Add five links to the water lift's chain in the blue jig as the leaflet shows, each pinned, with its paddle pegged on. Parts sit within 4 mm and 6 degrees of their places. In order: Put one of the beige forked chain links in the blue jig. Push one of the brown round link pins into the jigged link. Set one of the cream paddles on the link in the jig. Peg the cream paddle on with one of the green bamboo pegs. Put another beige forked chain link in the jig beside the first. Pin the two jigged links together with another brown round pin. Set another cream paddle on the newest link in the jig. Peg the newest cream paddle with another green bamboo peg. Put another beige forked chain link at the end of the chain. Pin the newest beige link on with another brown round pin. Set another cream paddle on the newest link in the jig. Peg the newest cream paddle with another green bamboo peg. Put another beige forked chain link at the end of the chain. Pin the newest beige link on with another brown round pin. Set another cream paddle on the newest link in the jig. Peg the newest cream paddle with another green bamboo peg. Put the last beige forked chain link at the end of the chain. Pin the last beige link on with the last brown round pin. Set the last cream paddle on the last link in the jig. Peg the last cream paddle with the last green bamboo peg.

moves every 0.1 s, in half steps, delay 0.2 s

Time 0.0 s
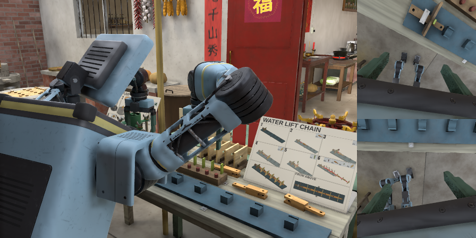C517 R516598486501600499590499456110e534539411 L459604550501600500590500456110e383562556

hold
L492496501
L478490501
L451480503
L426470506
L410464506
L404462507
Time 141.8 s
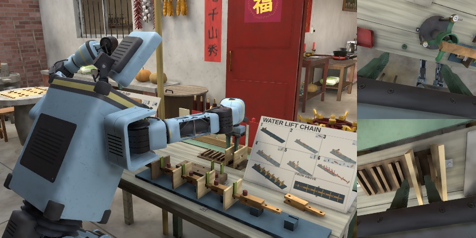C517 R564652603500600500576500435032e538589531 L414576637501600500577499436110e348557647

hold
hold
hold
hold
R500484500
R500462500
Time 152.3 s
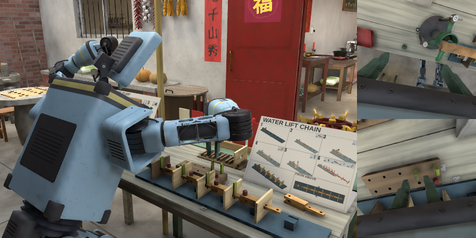C517 R536643567500600501576500435030e547581491 L414576637501600500577499436110e348557648

R500528500
R500532502
R500528500
R500518500
R500510500
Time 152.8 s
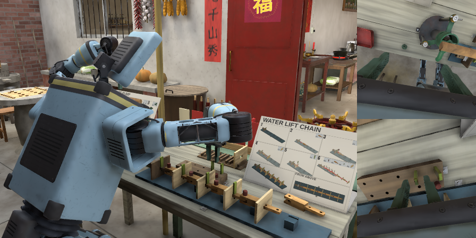C517 R536649567500600500576500435030e547583492 L414576637501600500577499436110e348557648

hold
hold
R500500500502500500469
hold
hold
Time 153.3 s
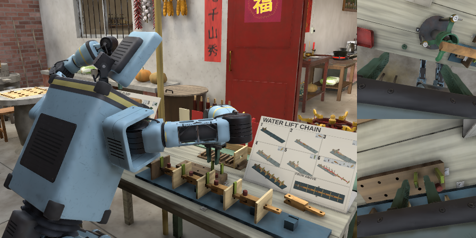C517 R536651567500600500576500435026e547585492 L414576637501600500577499436110e348557648

hold
hold
hold
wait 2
R500482500
R500460500
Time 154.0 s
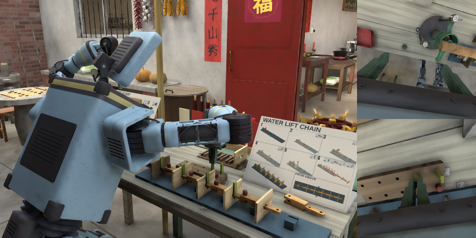C517 R536651567500600501576500435005e547585491 L414576637501600500577499436110e348557648

R503430496
R505408493e495464491
R519402480e493458481
R535412467
R552442445
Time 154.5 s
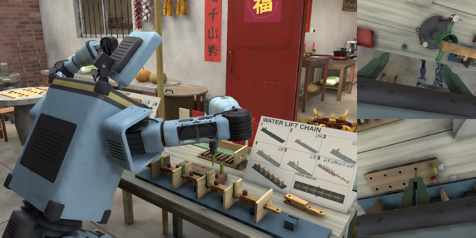C517 R537634566500600501576500435005e546577488 L414575637501600500577499436110e348557648

R568474431
R578494422
R580500422
R578502422e486510443
R578500422
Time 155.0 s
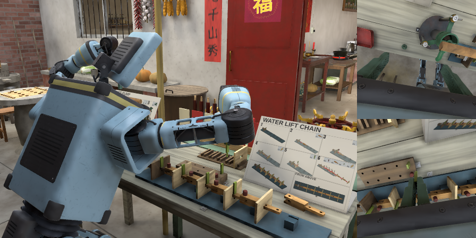C517 R554623548500600501576501435005e544580471 L415576636501600500577499436110e348557648

R576500422
R576502420
R574500419
R572500417
R566500414
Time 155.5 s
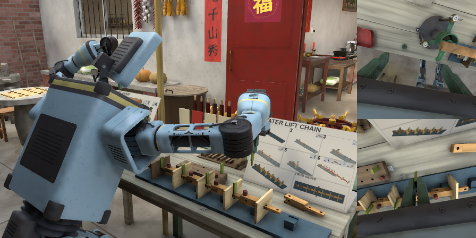C517 R576624527500600501576501435005e540583459 L414576637501600500577499436110e348557648

R559500411
R529500407
R495500404
R462500410
R439508417
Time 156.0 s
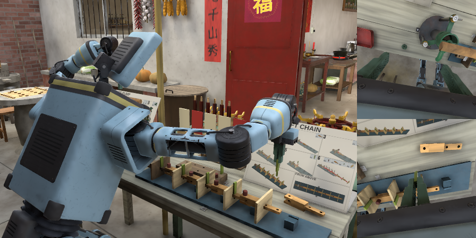C517 R589624502500600500576500435005e534588447 L415576637501600500577499436110e348557648

R439530429500500502500
R451552443
R470554468e462524466
R488542488
R498522500
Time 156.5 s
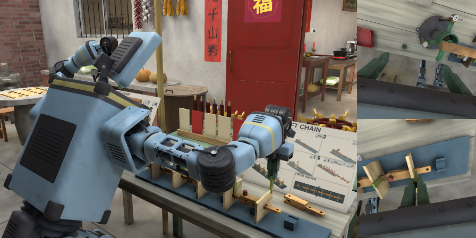C517 R576630483500600500576500435005e522594432 L414576636501600500577499436110e348557648

R500508500
hold
R500500500
R500502502
R495506505500502500500
R489510509
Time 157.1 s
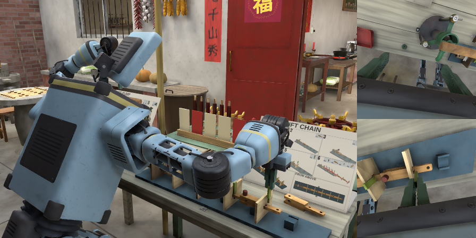C517 R575636481500600500576500435005e520596430 L414576636501600500577499436110e348557648

R491514507500502500500
R498518502
R502522500
R500526500
R500524500
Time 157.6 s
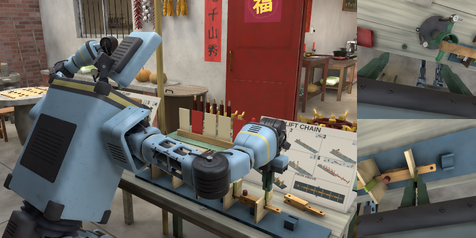C517 R573639483500600500575500434005e519596430 L414576637501600500577499436110e348557648

R500518500
hold
R500502500
hold
hold
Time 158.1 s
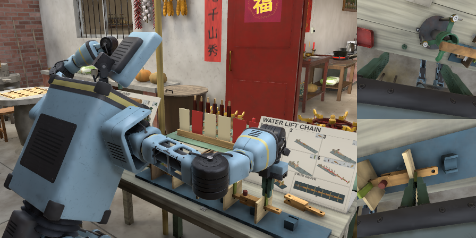C517 R573644483500600500575500434005e519596429 L414576637501600500577499436110e348557648

R500500500500500500515
hold
hold
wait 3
R502486500
R506472503500494500506
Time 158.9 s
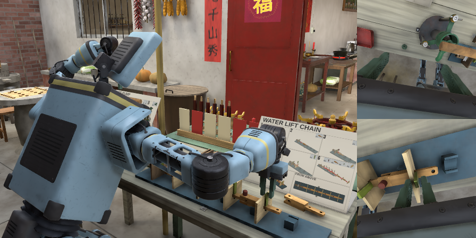C517 R573644483500600500575500434020e519596429 L414576637501600500577499436110e348557648

R524470513500472500500
R545478522500450500507
R557486528500440500500
R559492528500438500506
R559496528500436498500
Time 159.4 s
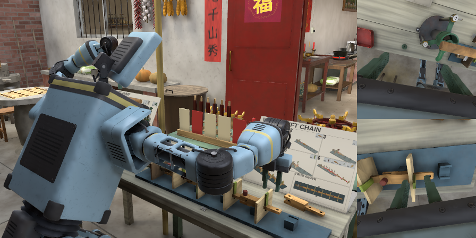C517 R579638485500600500587500451033e523594433 L414576636501600500577499436110e348557648

R558500530500436498506
R558502530500438498500
R560506531500436498506
R561516529500436498500e534484559 Le502500500
R559526528500438498505
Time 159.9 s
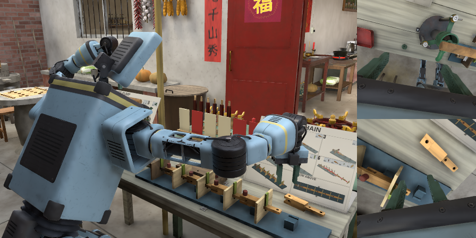C517 R597638494499600500599501515050e536589451 L414576637501600500577499436110e348557648

R553546526500444498500
R542566520498454498500
R525558512498472498500
R512542504500488498500
R502522500
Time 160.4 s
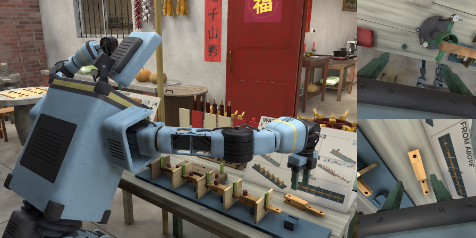C517 R610650501499600499579501562056e543589466 L415576637501600500577499436110e348557648

hold
hold
hold
R500512498
R500528498500502500500
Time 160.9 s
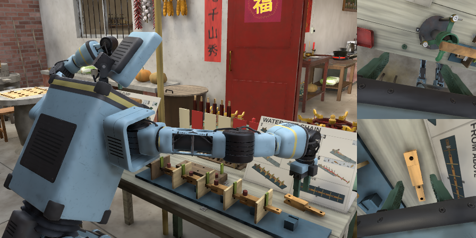C517 R611653501500600500577500564056e543590466 L414576637501600500577499436110e348557648

R498542498
R498550498
R500542498
R500528500
hold
